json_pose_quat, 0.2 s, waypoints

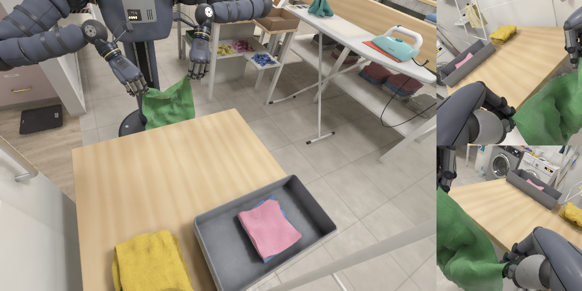R 405 -83 899, 0 27 -96, 95 31 9, 0, tips 16 50 123, 22 56 127, 4 45 125, -13 47 122, -28 49 110. L 408 109 929, 2 -19 -98, -93 35 -8, 0, tips 16 -51 121, 23 -55 127, 6 -46 124, -13 -47 122, -28 -49 109. Base. Camera 1080 -160 1389, -52 36 -77, 44 89 12
{"right": {"position": [0.405, -0.083, 0.899], "rotation": [0.080, -0.576, -0.806, -0.113], "gripper": 0.000, "thumb": [0.016, 0.050, 0.123], "index": [0.022, 0.056, 0.127], "middle": [0.004, 0.045, 0.125], "ring": [-0.013, 0.047, 0.122], "little": [-0.028, 0.049, 0.110]}, "left": {"position": [0.408, 0.109, 0.929], "rotation": [0.048, 0.565, -0.819, 0.084], "gripper": 0.000, "thumb": [0.016, -0.051, 0.121], "index": [0.023, -0.055, 0.127], "middle": [0.006, -0.046, 0.124], "ring": [-0.013, -0.047, 0.122], "little": [-0.028, -0.049, 0.109]}, "base": [0.000, 0.000, 0.000]}

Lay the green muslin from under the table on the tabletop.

{"right": {"position": [0.400, -0.072, 0.883], "rotation": [0.084, -0.576, -0.805, -0.115], "thumb": [0.021, 0.084, 0.100], "index": [0.019, 0.027, 0.113], "middle": [0.006, 0.035, 0.118], "little": [-0.028, 0.050, 0.110]}, "left": {"position": [0.406, 0.109, 0.928], "rotation": [0.047, 0.551, -0.829, 0.078], "thumb": [0.021, -0.080, 0.101], "index": [0.019, -0.028, 0.113], "middle": [0.005, -0.038, 0.119]}}
